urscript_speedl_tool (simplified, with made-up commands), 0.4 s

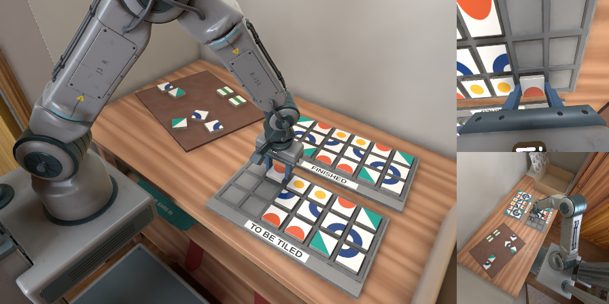R 135 595 582, 11 98 15, -81 0 59, 47. Base. Camera 1456, 0 67 74, 100 0 0

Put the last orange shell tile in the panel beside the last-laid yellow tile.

speedl(in_tool([0.005, -0.002, 0.022, 0.00, 0.00, -0.01]), a=5)
rq_move(123)
set_base([0.000, 0.000, 0.000])
